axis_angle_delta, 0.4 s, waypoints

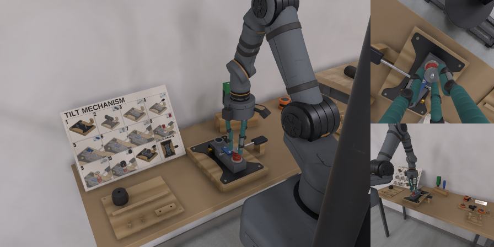R 484 -74 128, 1 -1 -100, -97 25 -1, 33. Base. Camera -222 477 772, 77 -38 -52, -47 -88 -5

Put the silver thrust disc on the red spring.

position: 0.0 0.0 0.0; rotation: 0.54 -0.04 0.84 0.2; gripper: 4.6
base: 0.0 0.0 0.0
